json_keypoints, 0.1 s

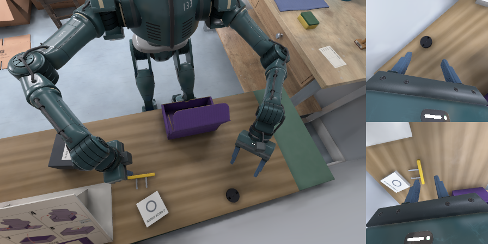R 574 -246 870, 6 17 -98, -100 0 -6, 36. L 670 147 871, 59 -30 -75, -72 -62 -32, 75. Base. Camera 684 -130 1463, -35 17 -92, 25 97 8
{"right": {"points": [566.7, -266.5, 988.2, 601.8, -246.0, 871.9, 545.5, -246.0, 868.5]}, "left": {"points": [599.4, 183.0, 961.7, 635.8, 118.1, 856.3, 704.3, 176.9, 886.7]}, "base": [0.0, 0.0, 0.000]}

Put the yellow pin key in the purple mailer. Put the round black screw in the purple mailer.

{"right": {"points": [599.2, -286.1, 978.6, 630.7, -267.6, 860.9, 574.7, -261.9, 860.2]}, "left": {"points": [639.5, 166.4, 956.3, 684.3, 86.7, 865.1, 738.2, 164.9, 873.1]}, "base": [0.0, -0.1, 0.000]}
